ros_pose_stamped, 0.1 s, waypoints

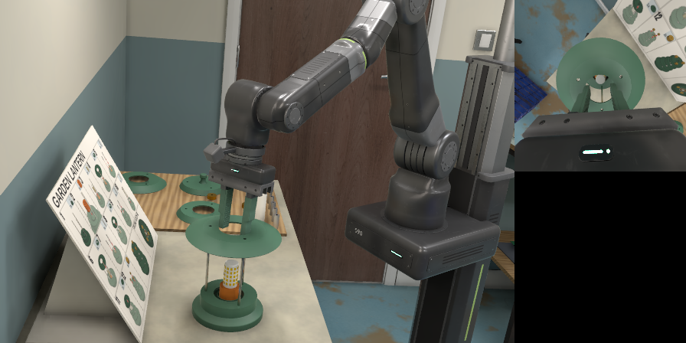R 640 66 1003, 9 4 -99, 39 -92 0, 37. Base. Camera 1223 917 1478, -56 -76 -34, -82 56 9
pose: {position: {x: 0.6399, y: 0.0659, z: 1.0032}, orientation: {x: -0.979, y: -0.199, z: -0.049, w: 0.011}}
gripper: {position: 0.0368}
base: {forward: 0.0000, left: 0.0000, turn_left: 0.000}

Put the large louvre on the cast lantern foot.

pose: {position: {x: 0.6395, y: 0.0658, z: 0.9981}, orientation: {x: -0.979, y: -0.199, z: -0.049, w: 0.011}}
gripper: {position: 0.0449}
base: {forward: -0.0001, left: 0.0001, turn_left: 0.000}
